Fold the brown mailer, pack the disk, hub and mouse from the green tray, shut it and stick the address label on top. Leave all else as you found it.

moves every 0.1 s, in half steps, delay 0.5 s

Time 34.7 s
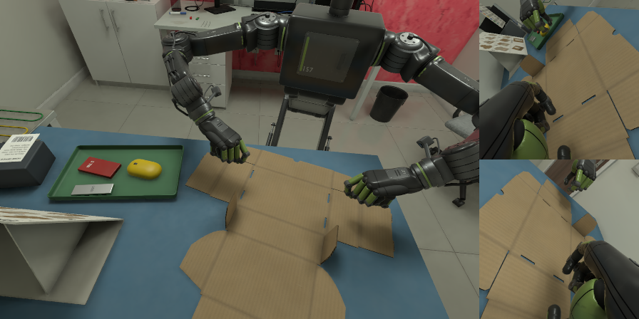C547 R494627376506597478585484451028t516517606i516577607m506543574r490540566l479539560e446584467 L581628344481597488596516477028t516483607i516424607m506457574r490460566l479461560e675586382

R500516500 L500516500
hold
Lt501501500
hold
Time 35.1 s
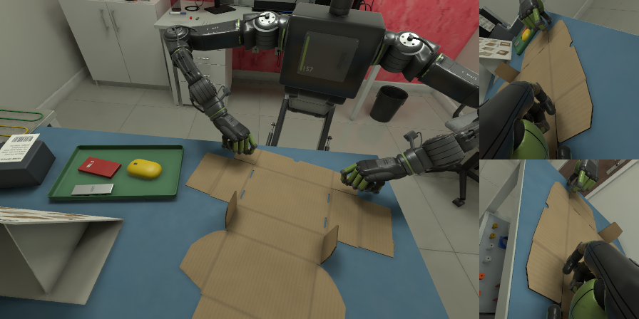C547 R500639392505597478586484451028t516517606i516577607m506543574r490540566l479539560e445585477 L587639358482598488596515477028t516483607i516424607m506457574r490460566l479461560e683587390

R505510497502500498500 L494510501
R513508492504500503500t502498501 L483506506501500496500t502502501
R522506487503498505500t502498501 L477504509
R524504487 L477504509500500498500
R519504493 L481504507
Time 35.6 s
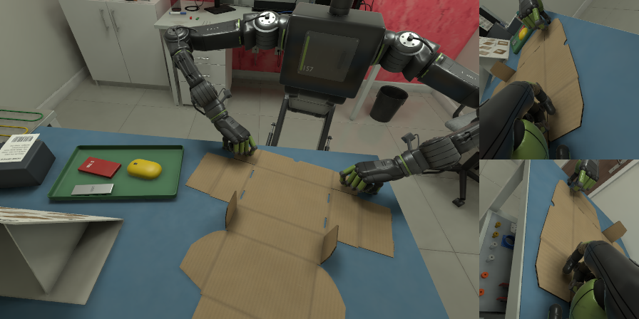C547 R500640392505597478586485451027t515518606i516577607m506543574r490540566l479539560e445585478 L587641358482598488596515477026t515482606i516424607m506457574r490460566l479461560e684588390

R512502498499500496500 L489502507502500502500
R508500499497500492500 L493500505503500508500
R504496499492500489500t502502499 L495494503502500514500t502498499
R504488499488502486500t502503499 L498486502501500518500t502497499
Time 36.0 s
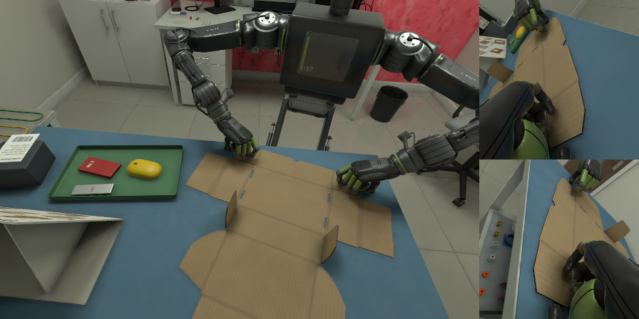C547 R502640390502598480587488451028t516517607i516577607m506543574r490540566l479539560e446586474 L584640359485598487597512477028t516483607i516424607m506457574r490460566l479461560e681589388

R504476501488502482500t501504499 L495476503503500521500t502496498
R510466497489500480500 L495466505505500523500
R523458493485500476500t500505498 L495456505508500529500t500495497
R536452489484500469500t500506497 L491452507509500536500t500495497
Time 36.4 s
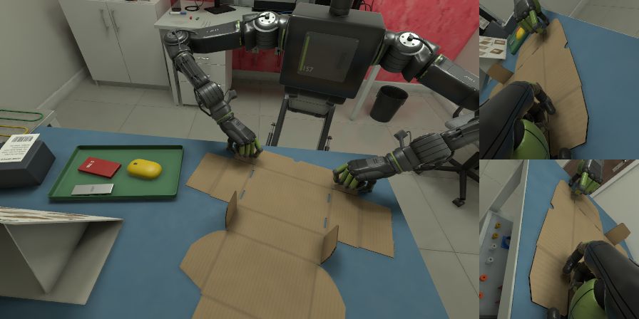C547 R504640390505598479586485451031t516514608i516577607m506543574r490540566l479539560e446587475 L583640360482598488596515477030t516486608i516424607m506457574r490460566l479461560e682589389

R542452488483500465500t501507497 L480452511509500538500t500494497
R542460486481500463500t502508497 L470462514511500538500
R533470484481500463500t501502499 L471470508511500538500t500499500
R520472491482500469500t500498501 L481474505507500533500t500503501
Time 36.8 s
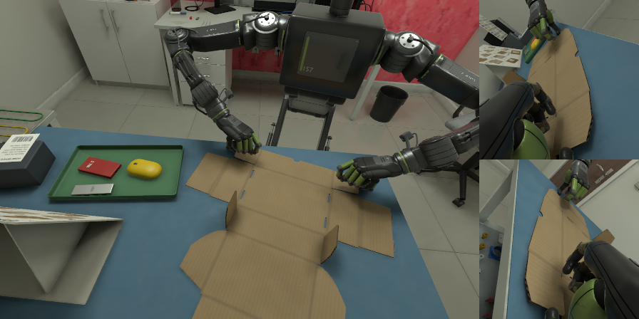C547 R504636389514595472584473453031t517514608i516577607m506543574r490540566l479539560e445586479 L583636360470595489594527477030t517486608i516424607m506457574r490460566l479461560e685589392

R511484495490502482500t499497501 L491486505e501510504
Re498496500 Lt500502501
L500496500500500502500
Rt500499500 L500498500
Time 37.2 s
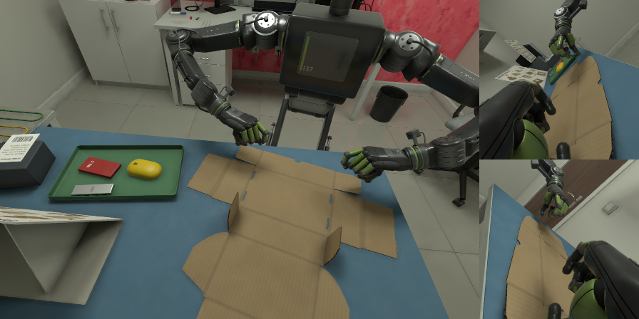C547 R512626387535585460575449458025t517520605i516577607m506543574r490540566l479539560e446589481 L579626362447584495583552480024t517479605i516424607m506457574r490460566l479461560e687591396

R500500502
hold
R497500504500500502500 L502500500500500498500
R470518512511498520500 L527518492497500477500
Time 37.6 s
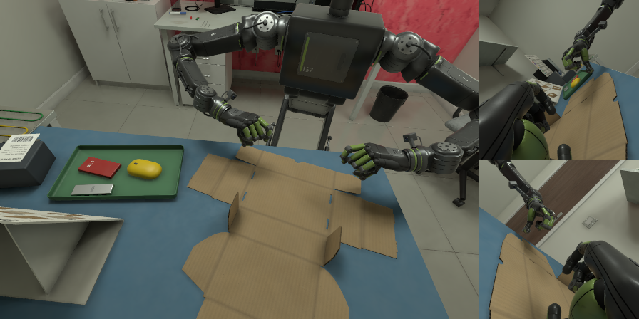C547 R515622385547575454566436462027t516518606i516577607m506543574r490540566l479539560e447593482 L576622363435576498575564482027t517482606i516424607m506457574r490460566l479461560e687594397

R434542523526496542500 L558542478491500452500
R436562521533496555500 L556562478487500437500
R462578513532498557500 L532576486487500436500
R488562502522500542500 L509560495490500454500
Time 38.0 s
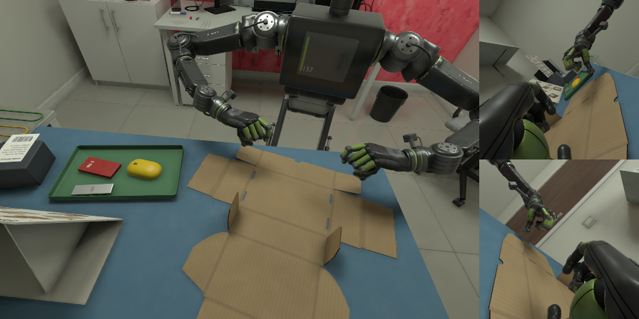C547 R515622385547575454567436462028t516517606i516577607m506543574r490540566l479539560e447592482 L576622363434575498574564482027t516482607i516424607m506457574r490460566l479461560e687595397

R503530496509500520500 L496530499495500479500
R513508496503500507500 L489510507
R519502497 L484502510t499501500
R516500498497500493500 L485500508501500508500
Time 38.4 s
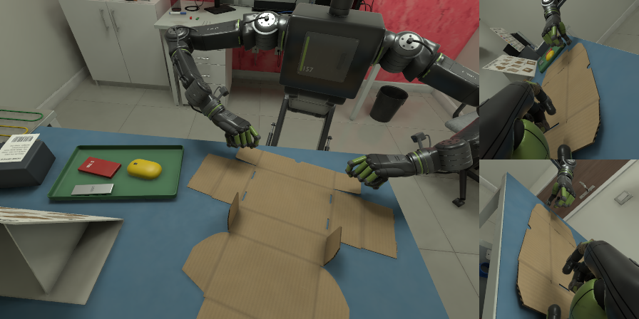C547 R502636390516595473584473454028t516517606i516577607m506543574r490540566l479539560e445586479 L587636358471595491594527478027t516482607i516424607m506457574r490460566l479461560e686589393

R510496497490500482500 L489496507504500517500t500501500
R506490499487502478500 L495490503505498525500
R502482500483504477500 L498482502502496529500t501500500
R504472499483504477500 L498472502502496527500
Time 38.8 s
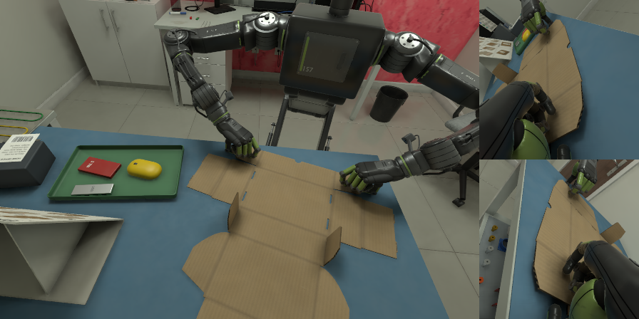C547 R503640389507597478586483452028t516518606i516577607m506543574r490540566l479539560e446587474 L585640359480597489596517478027t516482607i516424607m506457574r490460566l479461560e684589390

R510466497487504478500 L491466505505498525500
R521466493490502482500 L480466509505500519500
R530470490494500487500 L472470512504500513500e495498493
R523480491 L476480511503500507500
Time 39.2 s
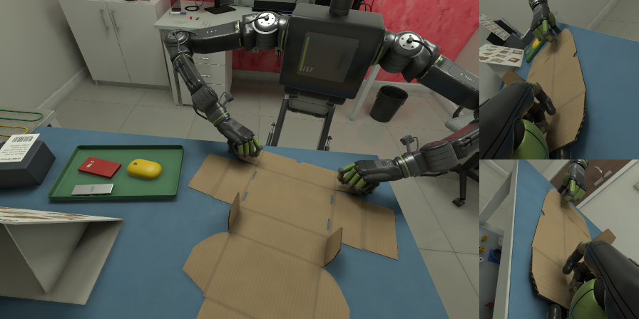C547 R505638388518594472583470453028t516517606i516577607m506543574r490540566l479539560e446588477 L583639359467594491593530479028t516483607i516424607m506457574r490460566l479461560e685591392

hold
Lt500499500
hold
R502496502 L500496502
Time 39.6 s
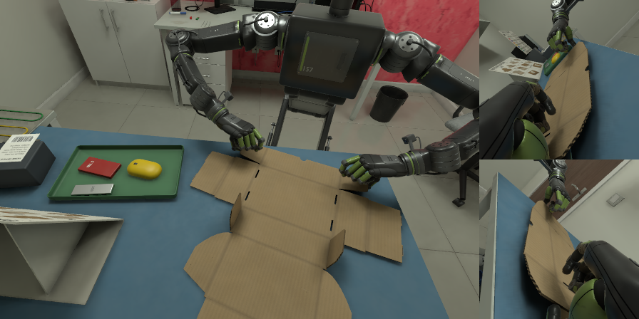C547 R509632387530588463577455455028t516517606i516577607m506543574r490540566l479539560e446589481 L580632361453588493587545481028t516483607i516424607m506457574r490460566l479461560e687592395

R515488494497500495500 L485488506501500506500
R532478486493500489500 L466478511502500512500
R541472484495498481500 L458472514507502519500
R541468484495498475500 L458470514513502522500
R543480482507504483500 L457482516517496508500t500500499
